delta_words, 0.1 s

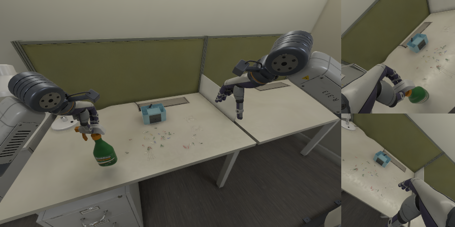R 209 251 400, 0 100 0, -31 0 95, 96, tips 15 -12 123, 21 106 124, 4 106 125, -13 107 122, -28 104 102. L -295 323 373, 0 100 0, 14 0 -99, 18, tips 15 -29 124, 23 -62 125, 6 -62 125, -10 -43 56, -22 -42 51. Base. Head -18 35. Camera 1337, 0 57 82, 100 0 0

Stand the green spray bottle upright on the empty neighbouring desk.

R right 1 near 1 L up 2 close 15t503473490i498515495m499512494r500500500l500500500 B500499500
